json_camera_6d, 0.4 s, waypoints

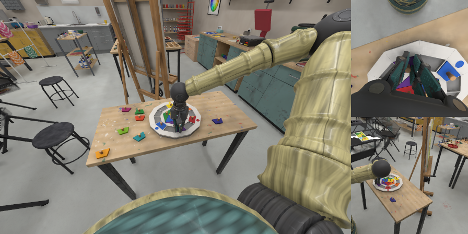R 21 60 667, 1 72 70, -94 -23 25, 13. Base. Head -21 43. Camera 1349, 0 -73 -68
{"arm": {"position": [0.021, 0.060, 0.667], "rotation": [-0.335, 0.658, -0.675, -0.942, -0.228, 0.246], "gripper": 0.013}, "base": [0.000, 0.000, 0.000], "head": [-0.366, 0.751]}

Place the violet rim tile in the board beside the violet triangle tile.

{"arm": {"position": [0.021, 0.061, 0.667], "rotation": [-0.335, 0.652, -0.680, -0.942, -0.225, 0.249], "gripper": 0.027}, "base": [0.000, 0.000, 0.000], "head": [-0.365, 0.751]}
